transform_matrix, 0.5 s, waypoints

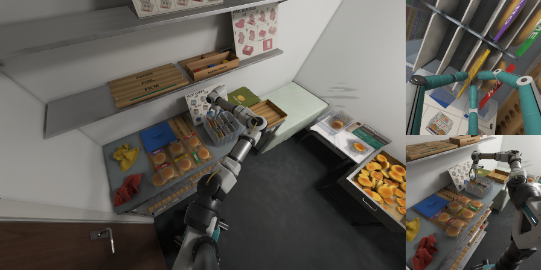R 209 -831 150, 6 -6 -100, 67 74 0, 20, tips 0 -17 200, 14 8 199, -14 8 200. Base. Head -68 56. Camera 14 -79 1053, 21 -51 -84, -93 -37 0
matrix: -0.736 0.675 0.062 0.209 0.672 0.738 -0.061 -0.831 -0.087 -0.003 -0.996 0.150; gripper: 0.020; thumb: 0.000 -0.017 0.200; index: 0.014 0.008 0.199; middle: -0.014 0.008 0.200
base: 0.000 0.000 0.000
head: -1.190 0.982

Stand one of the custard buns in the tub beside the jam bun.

matrix: -0.730 0.680 0.062 0.209 0.677 0.733 -0.063 -0.832 -0.088 -0.005 -0.996 0.132; middle: -0.014 0.007 0.200
head: -1.188 0.982
